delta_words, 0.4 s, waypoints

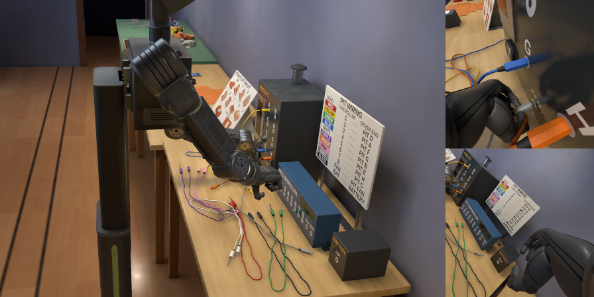R 158 649 1131, 27 94 21, 74 -34 58, 13, tips 14 22 91, 14 58 91, 6 37 62, -9 34 56, -18 33 50. L 220 961 1873, 57 80 -17, 22 -35 -91, 1, tips 15 -30 90, 15 -50 91, 6 -37 54, -9 -35 48, -18 -34 43. Base. Camera 994, 2 42 91, 100 -5 0

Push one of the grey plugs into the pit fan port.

R left 1 tipaway 0 open 1t500500500i500499500m500500500r500500500l500500499 L right 4 away 4 tipaway 10 tipleft 2 close 1t502486492i503514492m500500500r500499499l500499500 B500500500
